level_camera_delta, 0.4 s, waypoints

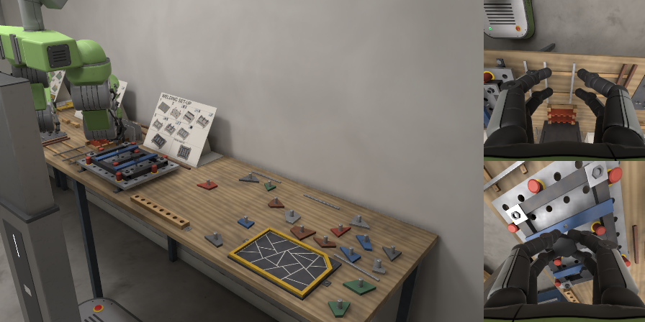R -593 722 1871, 0 100 0, 91 0 41, 9, tips 19 -12 146, 18 13 146, -18 18 146, -18 -17 146. L -922 717 1940, 0 100 0, -76 0 65, 39, tips 18 27 146, 18 -28 146, -18 -27 146, -18 27 146. Base. Camera 873, 0 41 91, 100 0 0

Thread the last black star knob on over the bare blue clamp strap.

R499500500500500500491t499513494i503480491m503473487r503528486 L499501500500500500499t500500500i500500500m500500500r500499500 B500500500
